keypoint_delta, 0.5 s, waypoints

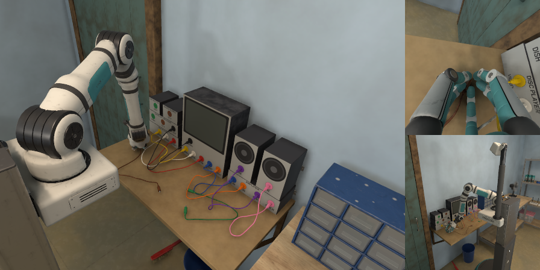R -283 819 1150, -17 70 70, 98 22 1, 22, tips 0 -16 146, 15 -5 147, 9 13 147, -17 18 150, -24 -4 150. Base. Camera 853, 4 55 83, 100 -7 0

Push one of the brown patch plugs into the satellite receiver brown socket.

R490449500571503514542497496t500500500i500500500m500500500r500486494l507512494 B500500500
